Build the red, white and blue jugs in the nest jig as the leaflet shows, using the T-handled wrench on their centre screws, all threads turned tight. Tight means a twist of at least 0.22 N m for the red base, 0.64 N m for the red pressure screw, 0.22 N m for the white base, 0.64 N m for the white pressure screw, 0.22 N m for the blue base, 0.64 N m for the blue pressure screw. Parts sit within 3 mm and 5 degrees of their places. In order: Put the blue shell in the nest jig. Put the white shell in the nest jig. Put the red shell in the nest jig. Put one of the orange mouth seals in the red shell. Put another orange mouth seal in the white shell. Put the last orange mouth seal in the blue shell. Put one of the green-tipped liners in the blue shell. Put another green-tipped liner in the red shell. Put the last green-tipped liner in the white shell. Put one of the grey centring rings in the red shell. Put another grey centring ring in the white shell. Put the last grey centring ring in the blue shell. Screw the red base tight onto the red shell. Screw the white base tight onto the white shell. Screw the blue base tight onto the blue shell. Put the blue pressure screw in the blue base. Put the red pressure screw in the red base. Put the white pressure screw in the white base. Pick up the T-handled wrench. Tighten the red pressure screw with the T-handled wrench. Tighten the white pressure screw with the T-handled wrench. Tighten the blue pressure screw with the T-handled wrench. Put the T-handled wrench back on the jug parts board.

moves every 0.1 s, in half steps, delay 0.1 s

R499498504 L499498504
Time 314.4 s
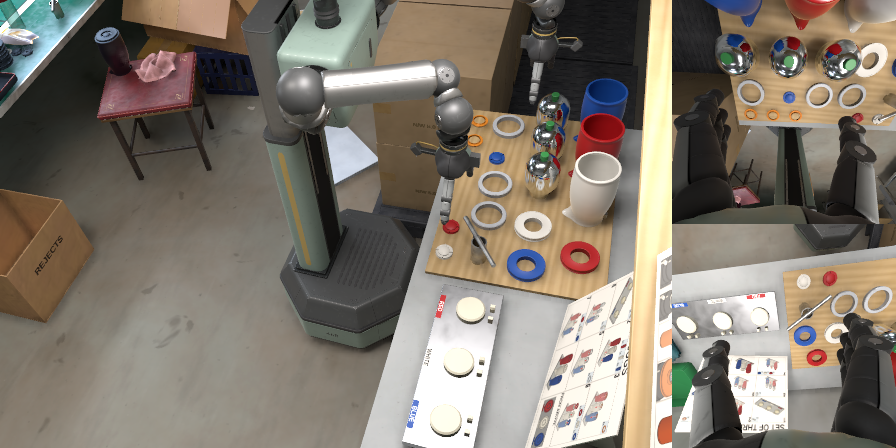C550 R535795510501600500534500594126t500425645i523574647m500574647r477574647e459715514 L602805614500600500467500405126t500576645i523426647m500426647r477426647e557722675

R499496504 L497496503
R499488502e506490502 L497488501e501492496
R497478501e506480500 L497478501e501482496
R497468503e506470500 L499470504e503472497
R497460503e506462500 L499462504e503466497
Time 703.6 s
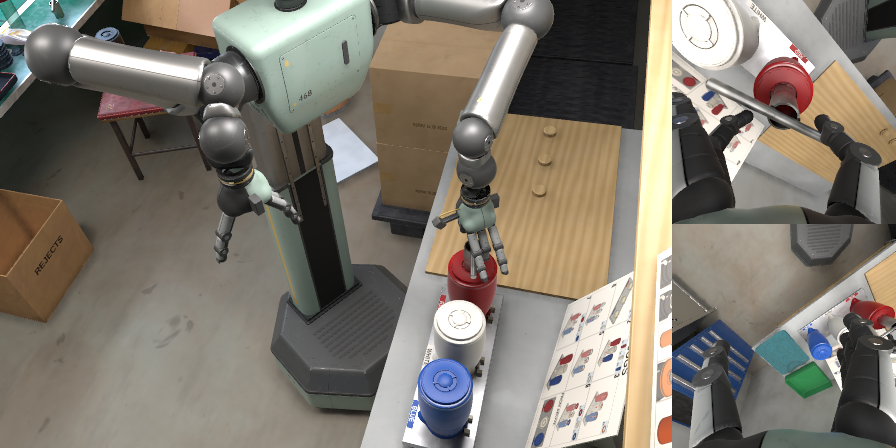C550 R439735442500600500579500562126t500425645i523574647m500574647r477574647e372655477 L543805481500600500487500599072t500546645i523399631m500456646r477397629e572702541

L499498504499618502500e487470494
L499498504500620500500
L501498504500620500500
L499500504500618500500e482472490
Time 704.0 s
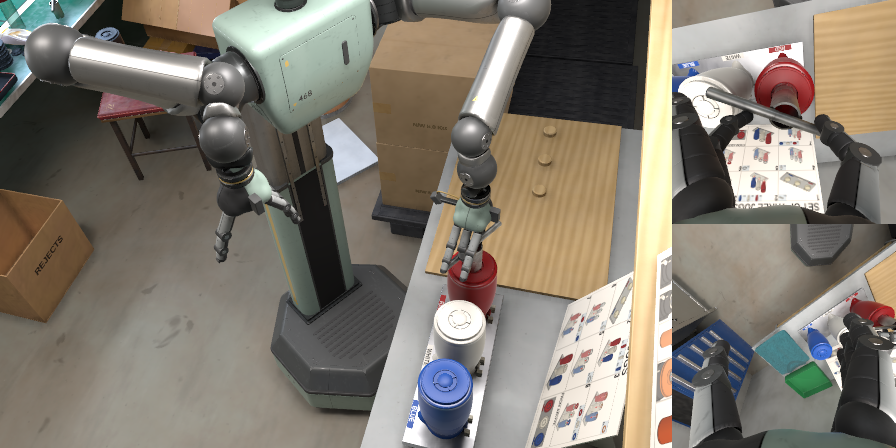C550 R439735442500600500579500562126t500425645i523574647m500574647r477574647e372655477 L543805481500600500569500573072t500546645i523399631m500456646r477397629e570696540

L501500504500618500500
L501498503500618500500
L501498503499618502500e480472491
L501498503499618502500
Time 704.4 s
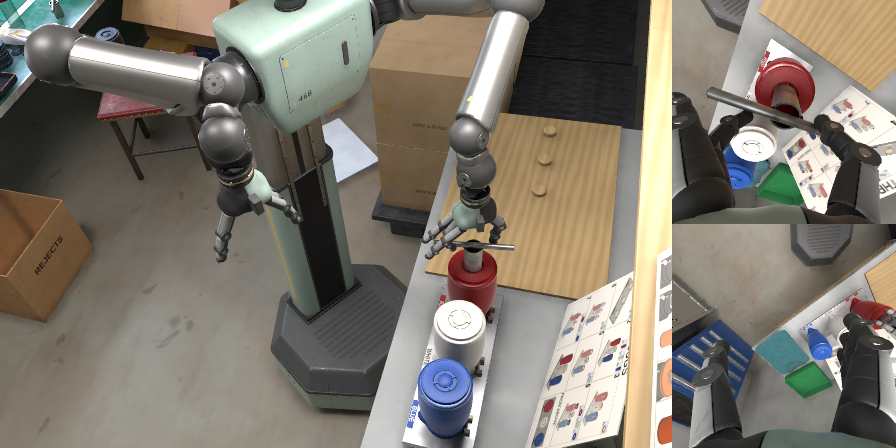C550 R439735442500600500579500562126t500425645i523574647m500574647r477574647e372655477 L543805481500600500600500493072t500546645i523399631m500456646r477397629e566690539

L499498504500620500500
L499500504498618499500
L499500502499612502500e489490494
L499498502499594502500e504508499
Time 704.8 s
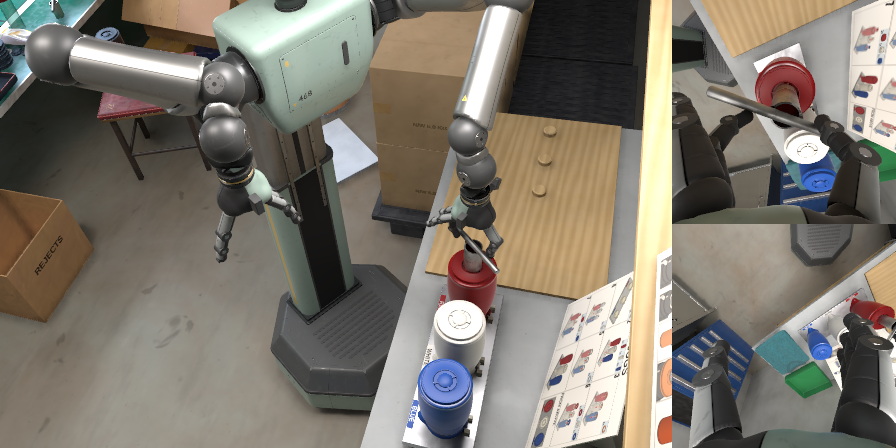C550 R439735442500600500579500562126t500425645i523574647m500574647r477574647e372655478 L543805481500600500557500418072t500546645i523399631m500456646r477397629e562685537

L499500502500568500500e520526504
L501498504500522500500e530542510
L501494504500472500500
L501488503498428499500
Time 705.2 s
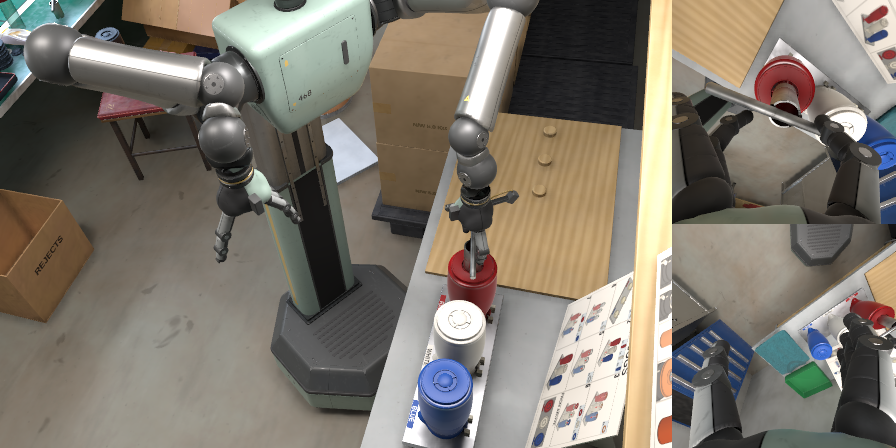C550 R439735442500600500579500562126t500425645i523574647m500574647r477574647e372655477 L543805481500600500527500404072t500546645i523399631m500456646r477397629e567691539

L499482502501398498500
L499480504500384500500
L499478504500380500500
L501486503500382500500
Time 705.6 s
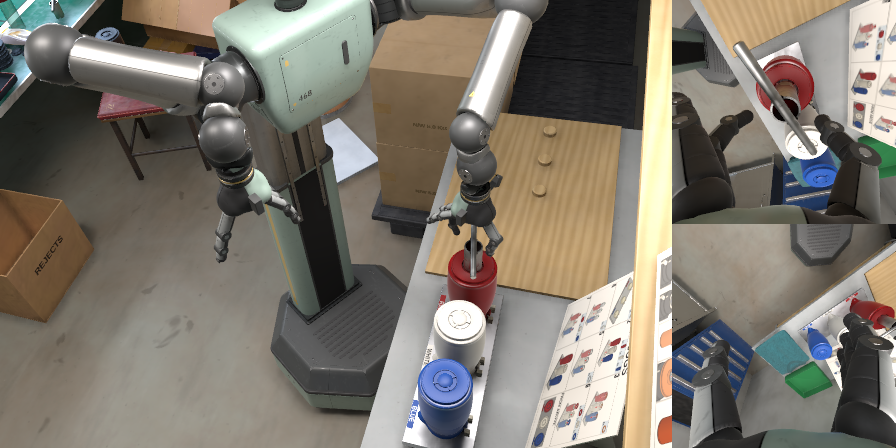C550 R439735442500600500579500562126t500425645i523574647m500574647r477574647e372655477 L543801481500600500586500449072t500546645i523399631m500456646r477397629e571696542

L503494503500382500500e503514499
L501498504500382500500
L499496502500382500500
L499500504500382500500e506524500
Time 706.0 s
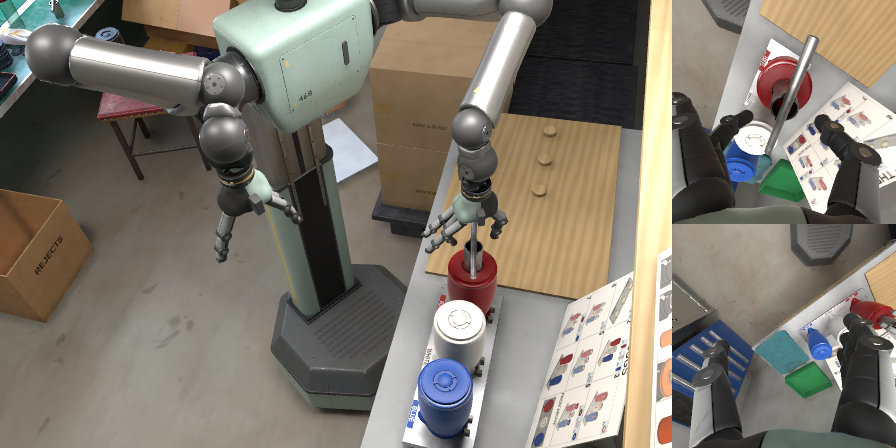C550 R439735442500600500579500562126t500425645i523574647m500574647r477574647e372655478 L543800481500600500594500534072t500546645i523399631m500456646r477397629e573700543

L501500504500382500500e497504495
L501498504500380500500e499502497
L499498502500380500500e499500497
L499508504500382500500e501508498
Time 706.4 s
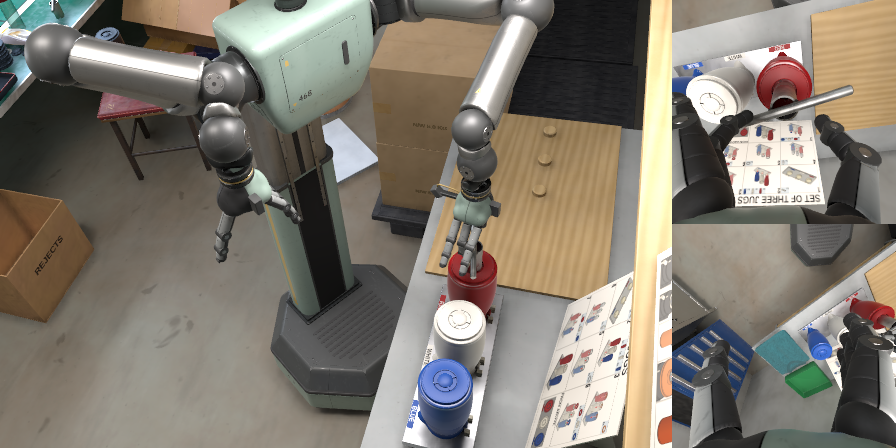C550 R439735442500600500579500562126t500425645i523574647m500574647r477574647e372655477 L543800481500600500532500595072t500546645i523399631m500456646r477397629e573701543

L501516503500384500500e503524497
L501520503500402500500e505532497
L501520504500428500500e503530497
L499514504500460500500e503520499
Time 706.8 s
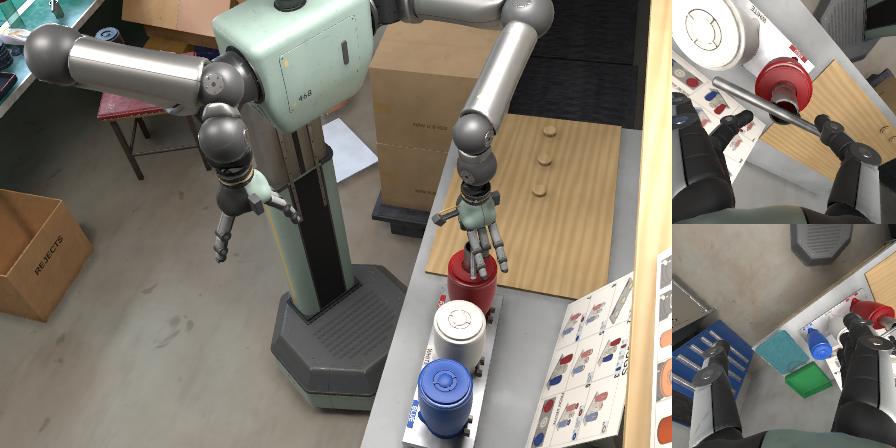C550 R439735442500600500579500562126t500425645i523574647m500574647r477574647e372655477 L543804481500600500456500590072t500546645i523399631m500456646r477397629e574706542

L499504504500486500500e502506501
L499498504498498499500
hold
hold
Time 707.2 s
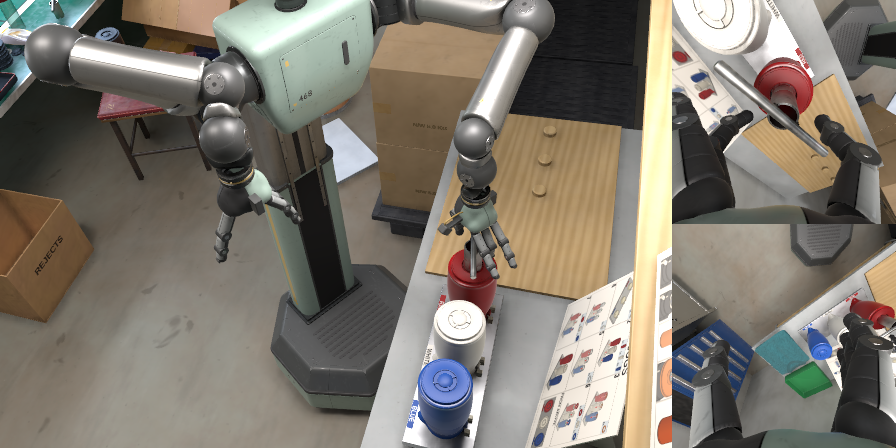C550 R439735442500600500579500562126t500425645i523574647m500574647r477574647e372655477 L543805481500600500446500584072t500546645i523399631m500456646r477397629e574707542

L501500503500520500500
L501500503500544500500
L501500503500574500500
L499498504500598500500e490476493
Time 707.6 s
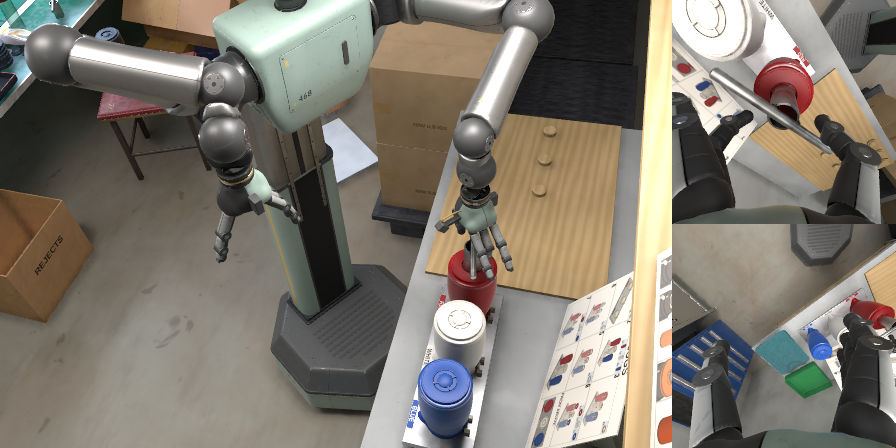C550 R439735442500600500579500562126t500425645i523574647m500574647r477574647e372655477 L543805481500600500466500594072t500546645i523399631m500456646r477397629e573706542

L499498504500610500500
L499498504500614500500e486470491
L499498504500614500500
L501498504500616500500
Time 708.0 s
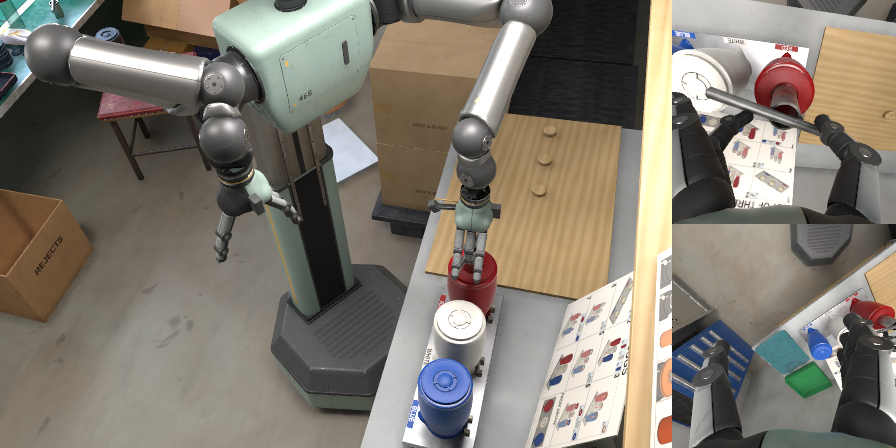C550 R439735442500600500579500562126t500425645i523574647m500574647r477574647e372655477 L543805481500600500546500589072t500546645i523399631m500456646r477397629e571699541

L499500504499616502500e484474491
L501500503499616502500
L501498504500616500500
L501498504500614500500e480472490
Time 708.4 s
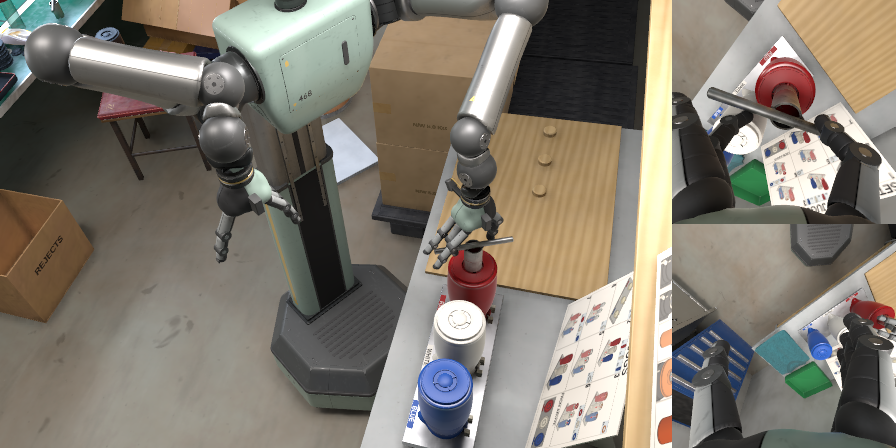C550 R439735442500600500579500562126t500425645i523574647m500574647r477574647e372655477 L543805481500600500598500522072t500546645i523399631m500456646r477397629e568693540

L499498502500616500500e484480491
L499498502500614500500e495496496
L499500502500612500500e503508499
L501500503499604502500e506510502
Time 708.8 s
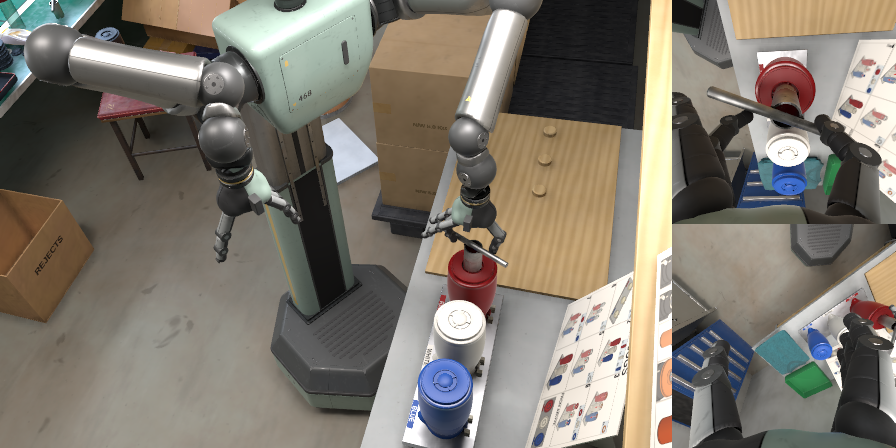C550 R439735442500600500579500562126t500425645i523574647m500574647r477574647e372655477 L543805481500600500580500440072t500546645i523399631m500456646r477397629e566691539

L501500503499584502500e504508501
L499498502498564499500
L499498504498548499500
L499498504500542500500e501504498
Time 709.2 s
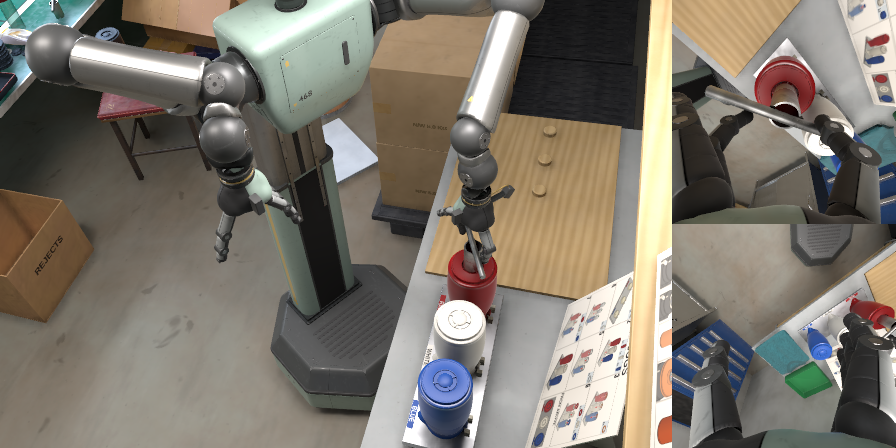C550 R439735442500600500579500562126t500425645i523574647m500574647r477574647e372655478 L543805481500600500534500406072t500546645i523399631m500456646r477397629e566691539

L499498504500540500500t500499500e506514500
L499500504500538500500
L499500504500538500500
L499500504500538500500
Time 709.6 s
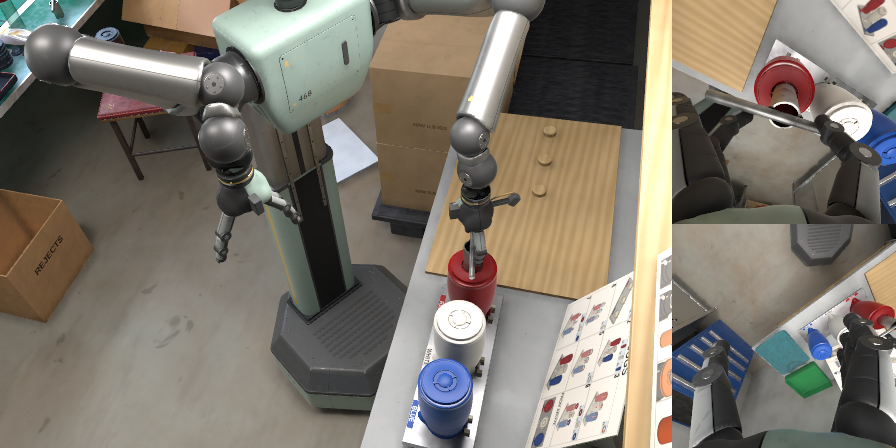C550 R439735442500600500579500562126t500425645i523574647m500574647r477574647e372655477 L543805481500600500506500400073t500546645i523399631m500456646r477397629e567691539

L499500504500532500500
L499500504500522500500
L499498502500494500500
Lt500498500
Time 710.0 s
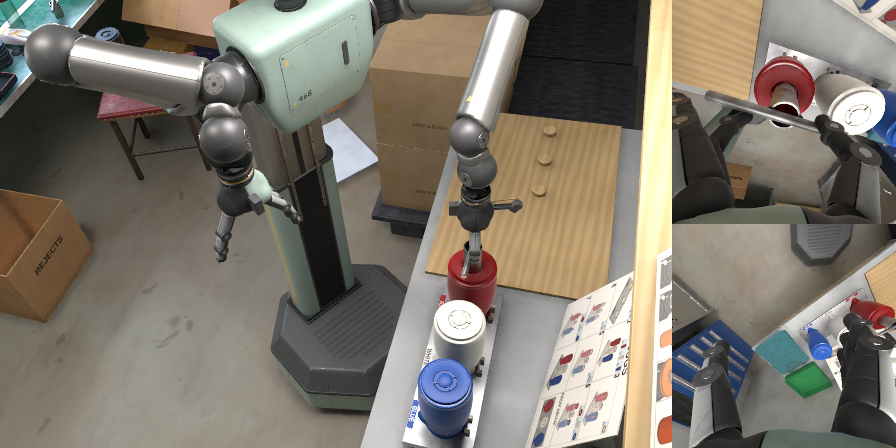C550 R439735442500600500579500562126t500425645i523574647m500574647r477574647e372655477 L543805481500600500491500400073t500546645i523399631m500456646r477397629e566691539

hold
L501498504
hold
L501498504500498500500
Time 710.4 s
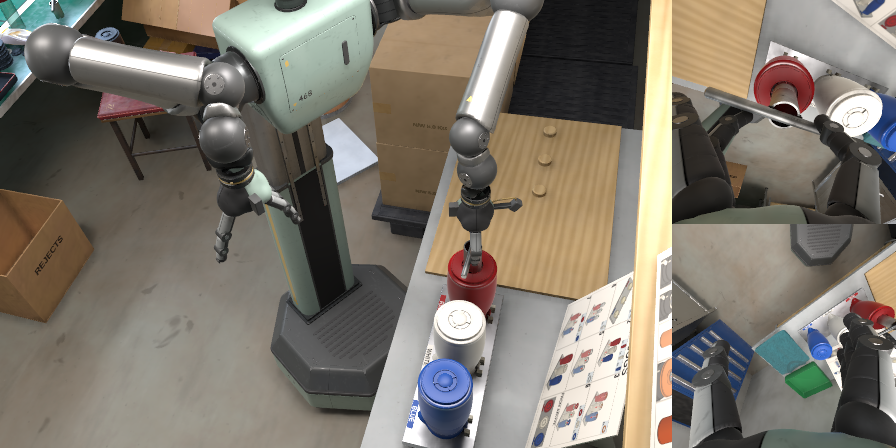C550 R439735442500600500579500562126t500425645i523574647m500574647r477574647e372655477 L543805481500600500496500400072t500545645i523399631m500456646r477397629e567691539

L501500504500488500500
L499502504500476500500
L499506504500464500500
L499512504500458500500
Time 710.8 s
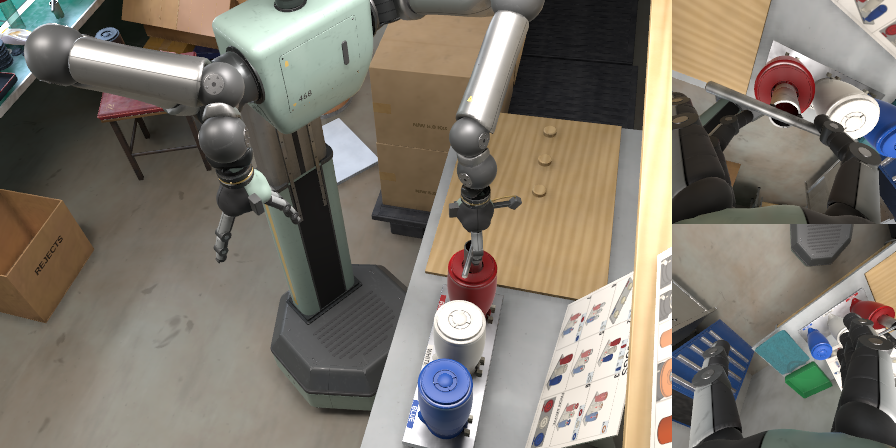C550 R439735442500600500579500562126t500425645i523574647m500574647r477574647e372655477 L543806481500600500509500400071t500545645i523399631m500456646r477397629e567693539

L501518504500456500500t500501500
L501520504498458499500
L501512504498470499500
L499504504500482500500
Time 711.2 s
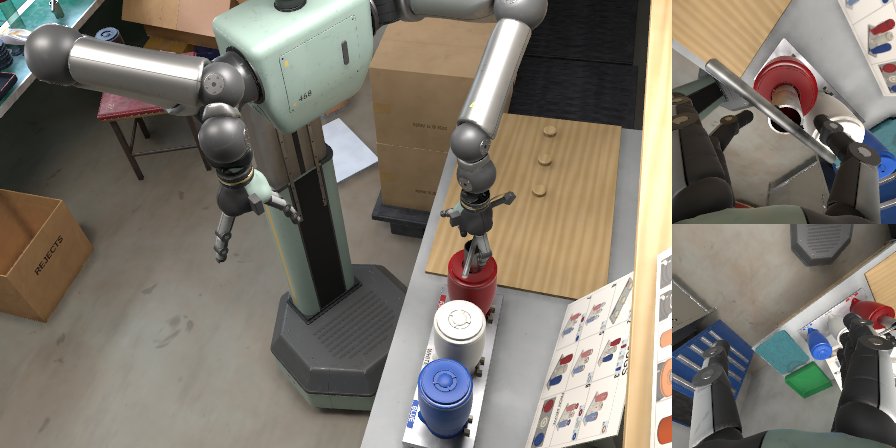C550 R439735442500600500579500562126t500425645i523574647m500574647r477574647e372655477 L543810481500600500539500408071t500545645i523399631m500456646r477397629e569698539

hold
L499500504500498500500
hold
hold
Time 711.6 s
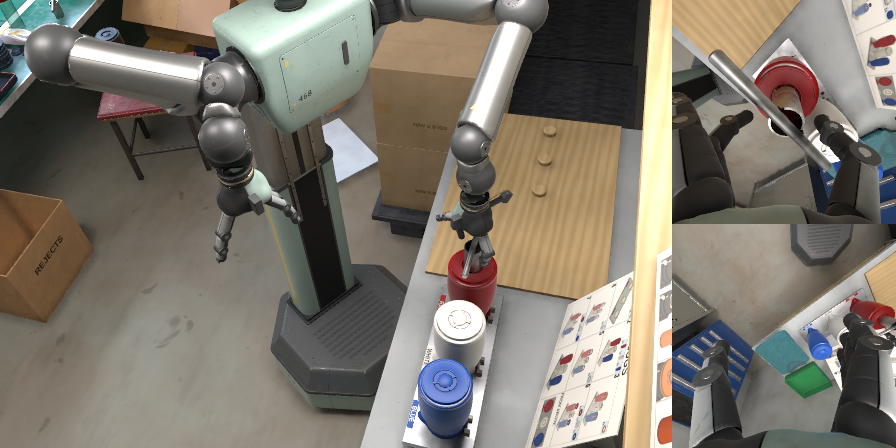C550 R439735442500600500579500562126t500425645i523574647m500574647r477574647e372655477 L543810481500600500544500410072t500545645i523399631m500456646r477397629e569698539

L501498503
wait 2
L503498503t500499500i500498498m500501500
L506500502t500496500m500504500
Lt500493500m500508500
Lt500490500m500510500
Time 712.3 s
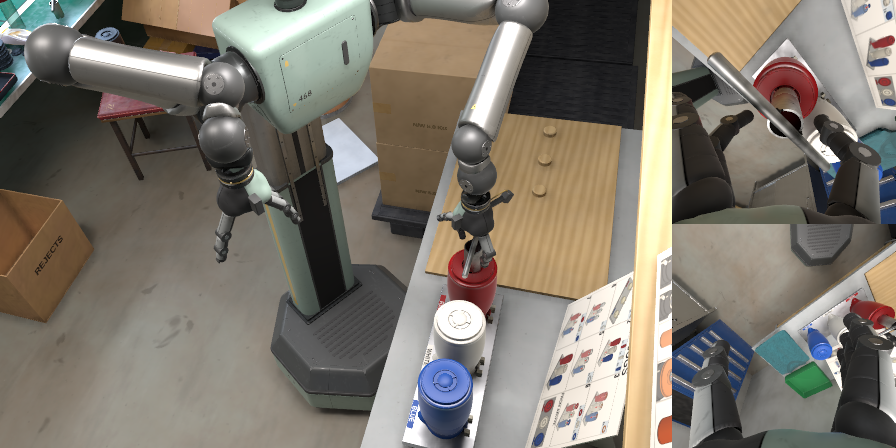C550 R439735442500600500579500562126t500425645i523574647m500574647r477574647e372655477 L544810481500600500544500410068t500544645i523399631m500458646r477397629e569698539

Lt500488500m500511500
Lt500488500m500512500
Lt500488500m500512500
Lt500488500m500511500
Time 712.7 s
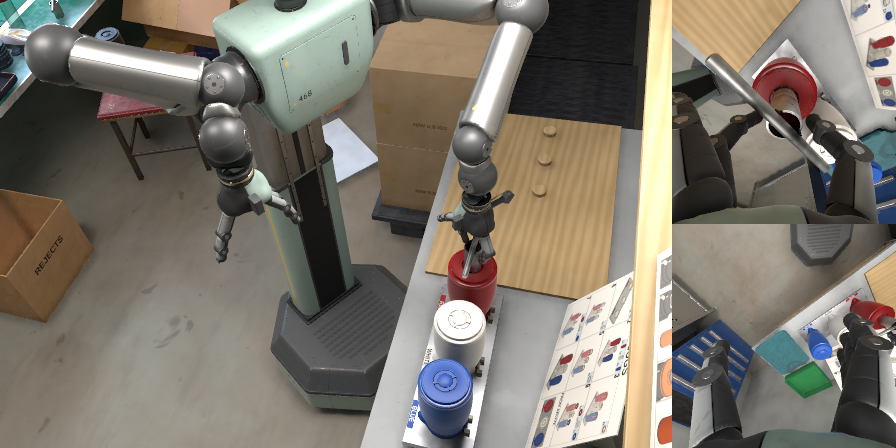C550 R439735442500600500579500562126t500425645i523574647m500574647r477574647e372655477 L544810481500600500544500410043t500532645i523400631m500471647r477397629e569698539

Lt500493498i500499499m500510497r500501502
Lt500484494i500501501m500525490r500503503
Lt500474489i500504503m500539480r500506505
Lt500472488i500506505m500540479r500506505
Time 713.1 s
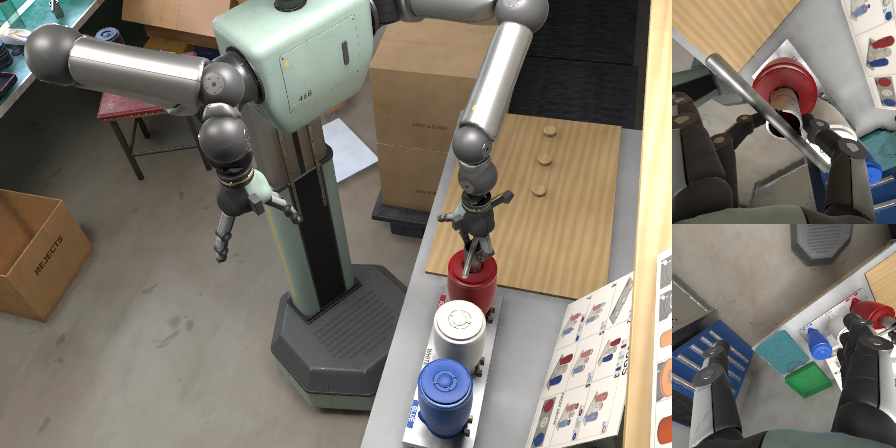C550 R439735442500600500579500562126t500425645i523574647m500574647r477574647e372655477 L544810481500600500544500410035t500527645i523401632m500475646r477399630e569699539

Lt500471488i500507505m500541479r500506505
Li500506505r500506505
L501494504i500506504r500507505
L501482504i500506504r500507504
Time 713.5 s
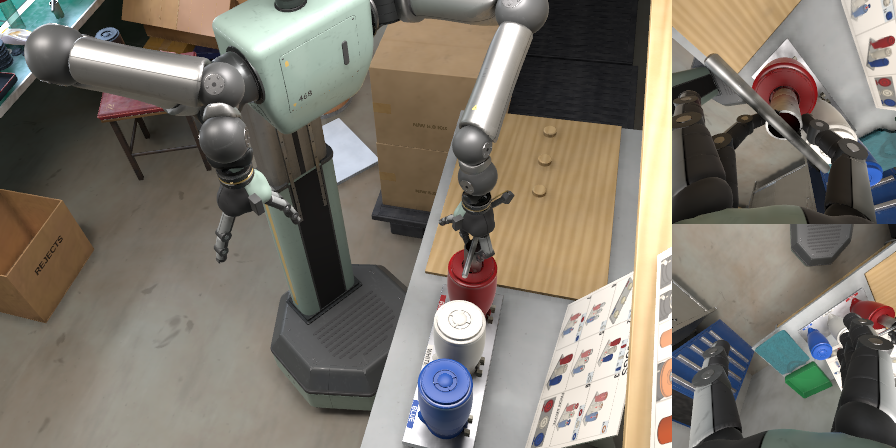C550 R439735442500600500579500562126t500425645i523574647m500574647r477574647e372655477 L544810481500600500544500410034t500527644i523408638m500475646r477406636e569698539

L501470504500496500500r500507504
L503460511500482500500t500472489i500504502r500507504e504476514
L504456520500464500500r500507504e510476522
L506460527500446500500i500503501r500507504e517488526
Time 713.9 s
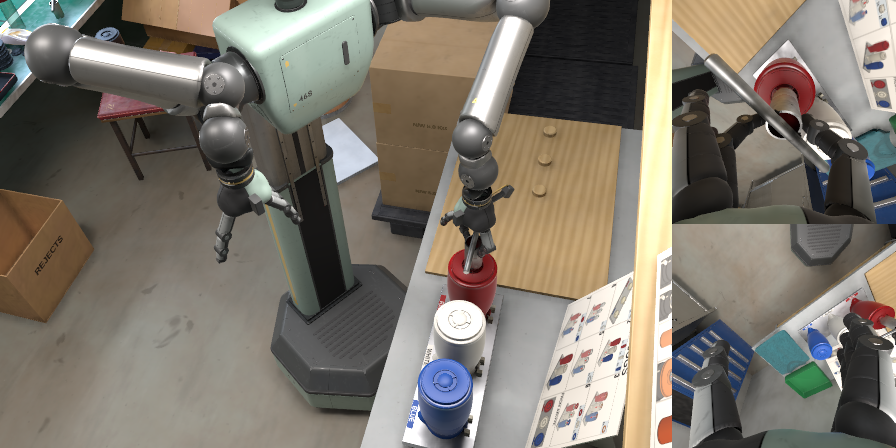C550 R439735442500600500579500562126t500425645i523574647m500574647r477574647e372655478 L544804482500600500552500415034t500527644i523414642m500475646r477415641e571694543

L507472532500434500500i500504502r500506503e521500528
L508482528500430500500i500505502e519504525
L507488525500430500500
L505490523500430500500i500504502r500502500
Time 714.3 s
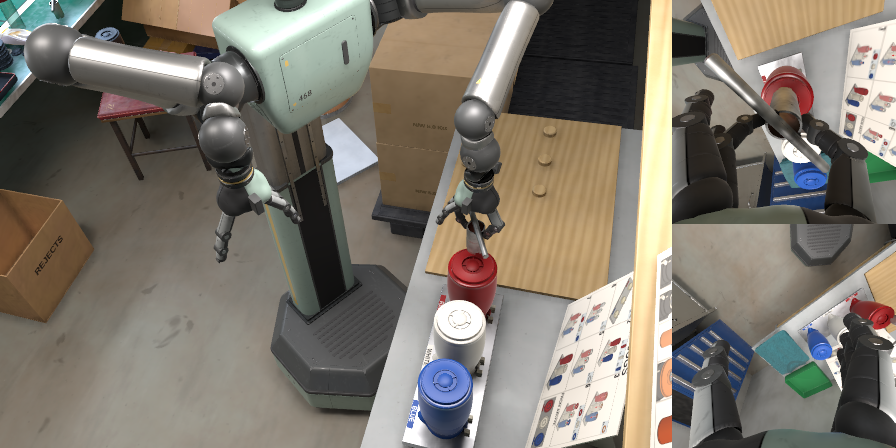C550 R439735442500600500579500562126t500425645i523574647m500574647r477574647e372655477 L546799488500600500586500449034t500527644i523419644m500475646r477421645e575695548

L505492525500428500500
L503494524500428500500
L503494522500428500500e510510514
L503496522500430500500e512508516
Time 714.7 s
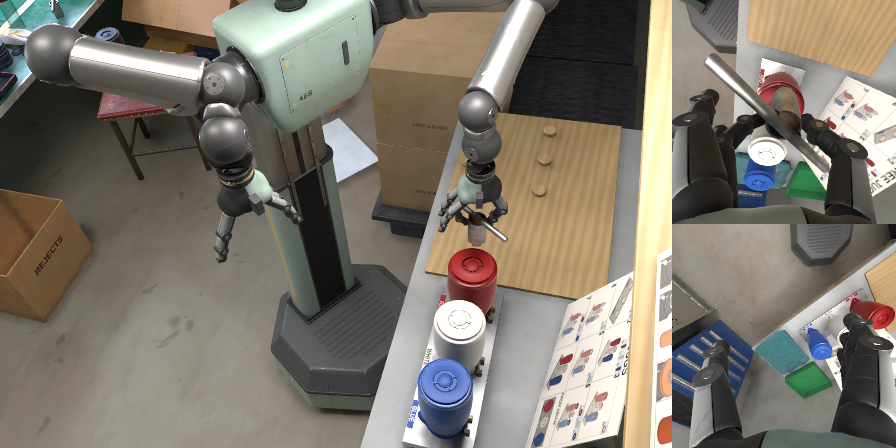C550 R439735442500600500579500562126t500425645i523574647m500574647r477574647e372655477 L547798492500600500600500501034t500527644i523422645m500475646r477423645e579697553

L506496521500430500500e510512514
L506498521500430500500e510514514
L506500521500428500500e506500513
L503500522500428500500e503490511
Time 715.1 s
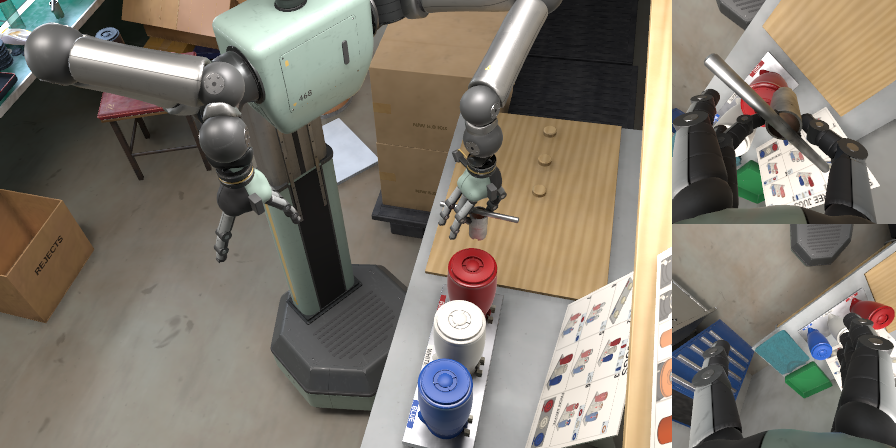C550 R439735442500600500579500562126t500425645i523574647m500574647r477574647e372655477 L548799496500600500585500552034t500527644i523422645m500475646r477423645e581699556

L503500522500428500500e505498512
L503502524500428500500e510510516
L505502525500428500500e513516519
L505504525500430500500e510514516
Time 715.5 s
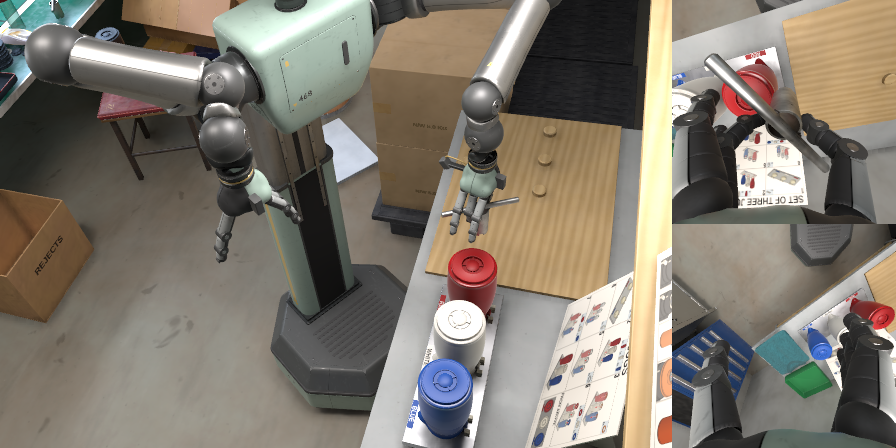C550 R439735442500600500579500562126t500425645i523574647m500574647r477574647e372655477 L549800501500600500546500589034t500527644i523422645m500475646r477423645e583700560

L505504523500434500500e511512518
L504504520500450500500e505498512
L502502513500468500500e500484506
L501498509500484500500e497486501
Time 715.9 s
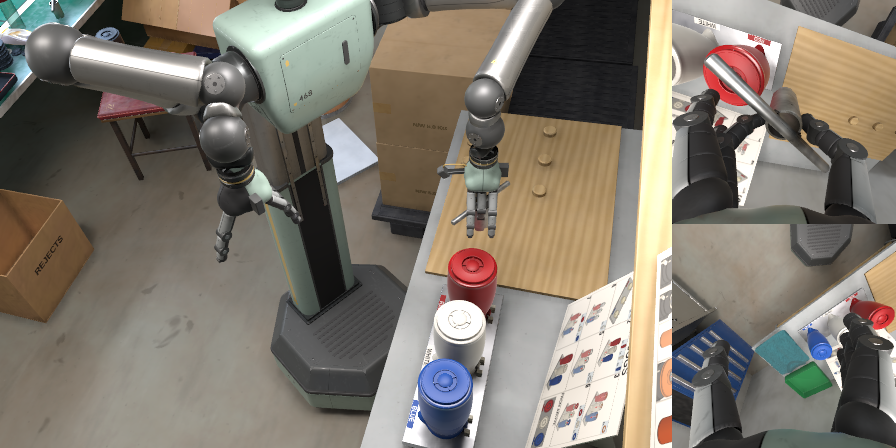C550 R439735442500600500579500562126t500425645i523574647m500574647r477574647e372655477 L551801505500600500505500600034t500527644i523422645m500475646r477423645e584700563

L499496504500494500500e497494497
hold
hold
hold
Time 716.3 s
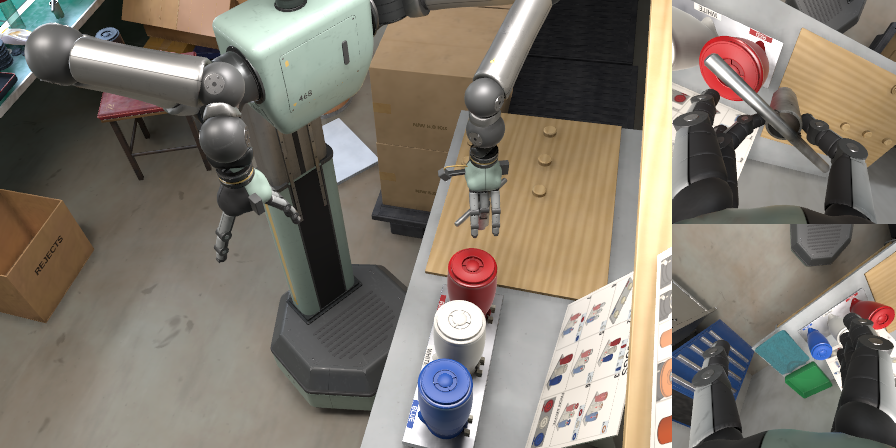C550 R439735442500600500579500562126t500425645i523574647m500574647r477574647e372655477 L551802505500600500500500600034t500527644i523422645m500475646r477423645e584699563

B504495500
B510485500
B517474500
B524465500
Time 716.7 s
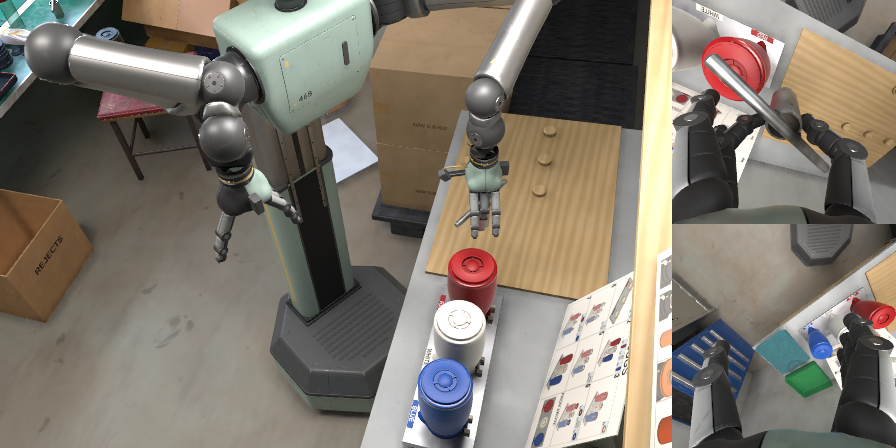C550 R438734440500600500578501562126t500425645i523574647m500574647r477574647e370655471 L550801502500600500500500600034t500527644i523422645m500475646r477423645e582699556

B530457500
B533451500
B535448500
B536447501
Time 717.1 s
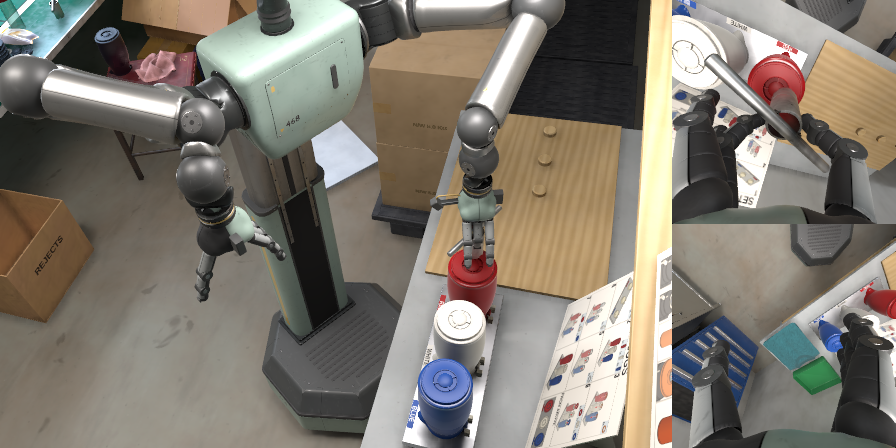C550 R431735415500600501579500562126t500425645i523574647m500574647r477574647e363655447 L542802478500600501500499600034t500527644i523422645m500475646r477423645e574700532

B535449501
B533453500
B529458500
B524464500
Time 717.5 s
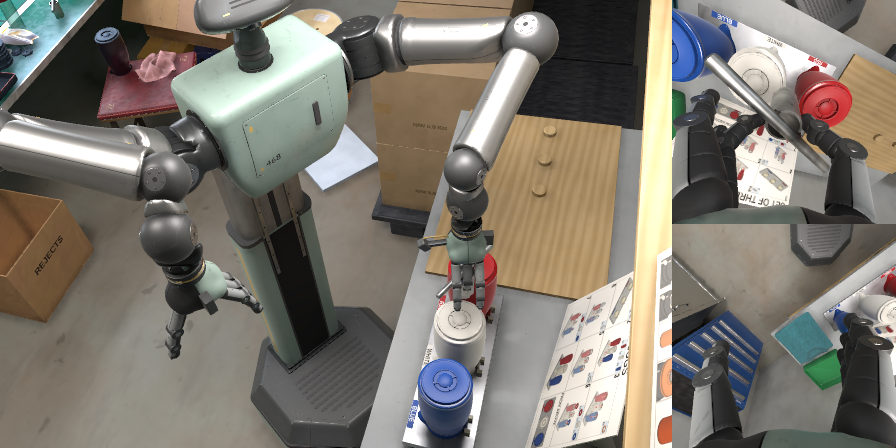C550 R423735390500600500578500562126t500425645i523574647m500574647r477574647e355655423 L534802453500600501500499600034t500527644i523422645m500475646r477423645e567699509

B518474500
B511484500
hold
hold
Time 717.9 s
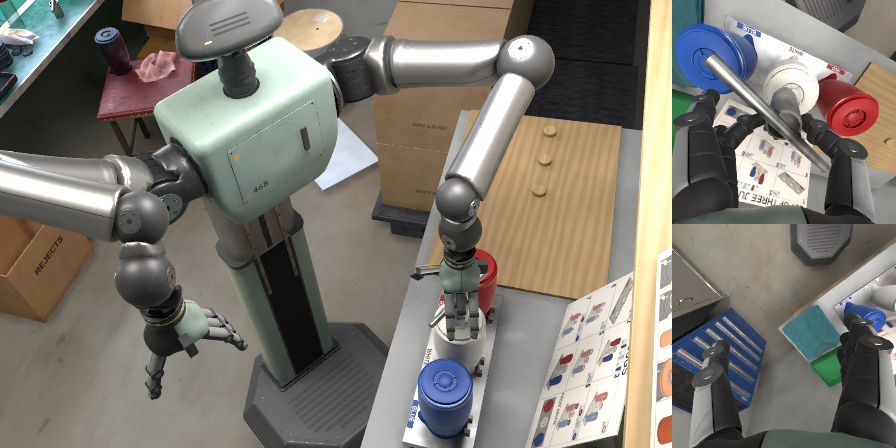C550 R419735378500600501578499562126t500425645i523574647m500574647r477574647e352655414 L530802441500600501500499600034t500527644i523422645m500475646r477423645e564699500

hold
hold
hold
hold
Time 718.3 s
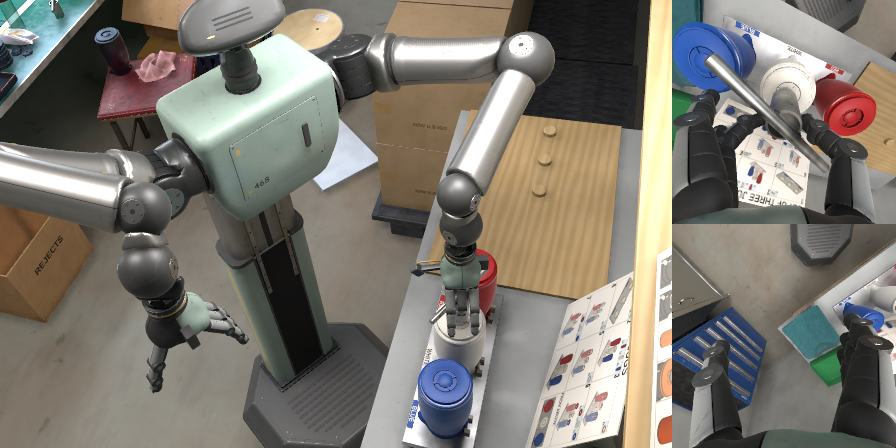C550 R420734380500600500578500562126t500425645i523574647m500574647r477574647e352655414 L531801443500600500500500600034t500527644i523422645m500475646r477423645e564699500

hold
hold
L499494508
hold
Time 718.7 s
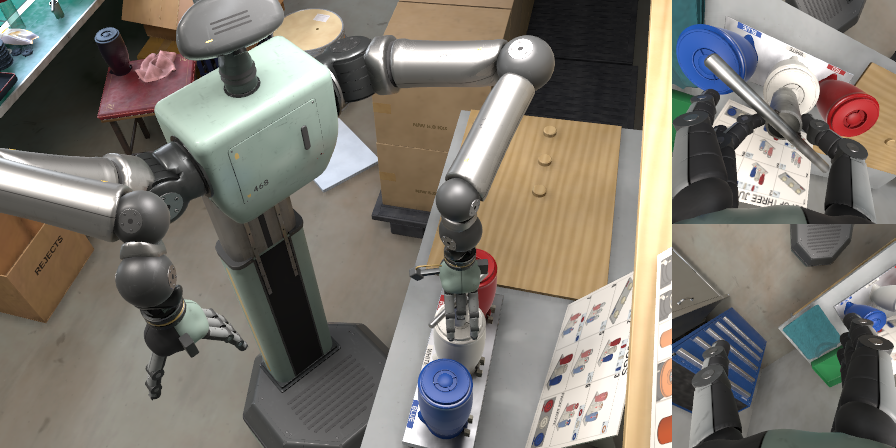C550 R419735379500600501578500562126t500425645i523574647m500574647r477574647e352655414 L531802441500600501500499600034t500527644i523422645m500475646r477423645e564699500

L501498504500498500500
L503500505500488500500
L503502511500476500500
L505506518500468500500
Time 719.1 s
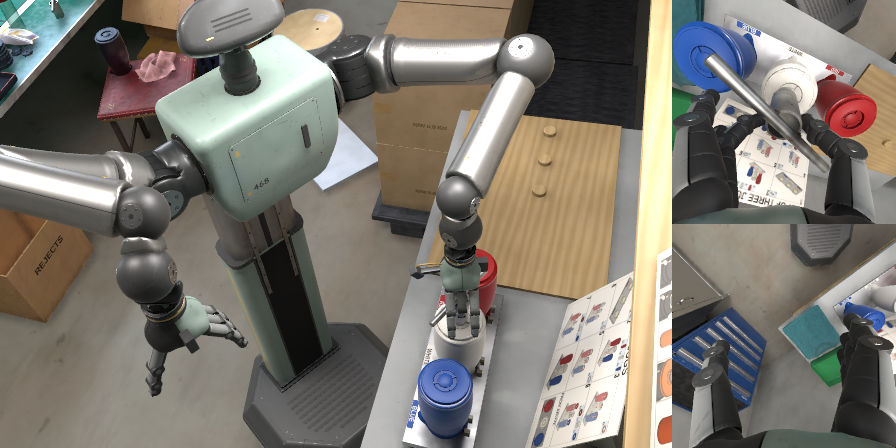C550 R419735379500600500578500562126t500425645i523574647m500574647r477574647e352655414 L531802443500600500494500600034t500527644i523422645m500475646r477423645e565700501

L506510521498466499500
L503510516498476499500
L501508511500490500500
L499504504
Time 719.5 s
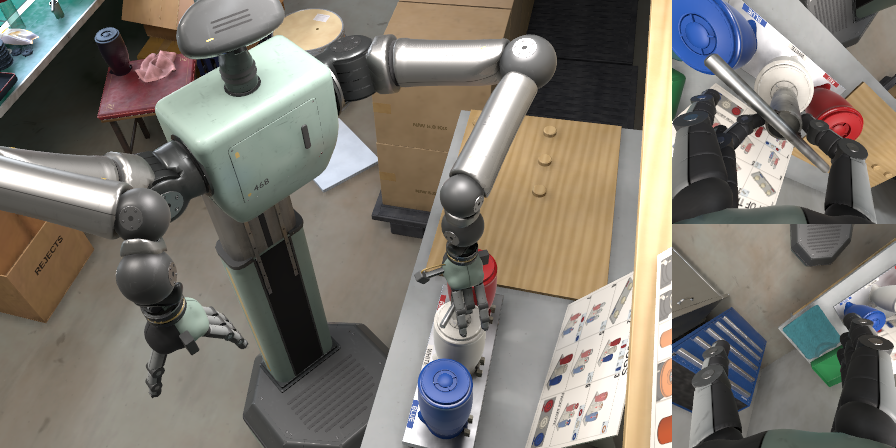C550 R420735379500600500578500562126t500425645i523574647m500574647r477574647e352655414 L532805446500600500474500597034t500527644i523422645m500475646r477423645e566703503

hold
L498496499500500500500
L499496502
hold
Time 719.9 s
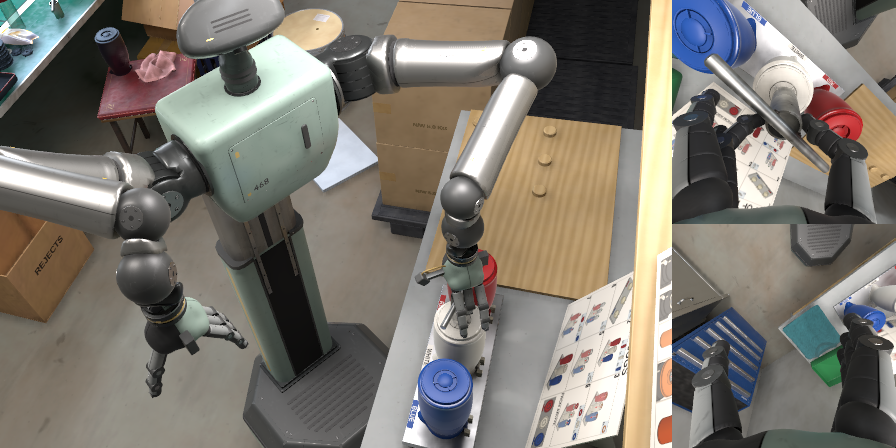C550 R419735379500600500578500562126t500425645i523574647m500574647r477574647e352655414 L532805446500600500474500596034t500527644i523422645m500475646r477423645e566703503

hold
hold
hold
hold
